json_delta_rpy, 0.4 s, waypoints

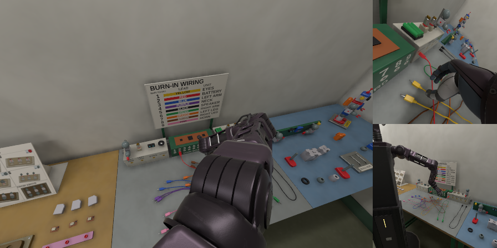R 164 -541 77, 8 -7 -99, -64 -76 0, 23, tips 13 21 104, 20 57 105, 5 57 105, -8 34 55, -18 33 50. Base. Head -60 46. Camera 90 -74 794, 35 -60 -72, -87 -50 0

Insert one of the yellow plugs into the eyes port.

{"arm": {"position": {"x": 4.3, "y": -11.5, "z": -20.6}, "rotation": {"roll": 0.0, "pitch": -0.1, "yaw": 0.0}, "grip": 0.32, "thumb": {"thumb_x": 0.0, "thumb_y": -1.0, "thumb_z": 0.0}, "index": {"index_x": 0.0, "index_y": 2.0, "index_z": 0.0}, "middle": {"middle_x": 0.0, "middle_y": 2.0, "middle_z": 0.0}, "ring": {"ring_x": 0.0, "ring_y": 0.1, "ring_z": -0.7}, "little": {"little_x": 0.2, "little_y": 0.0, "little_z": 0.1}}, "base": {"forward": -0.1, "left": -0.2, "turn_left": 0.0}, "head": {"pan": 0.1, "tilt": 0.0}}
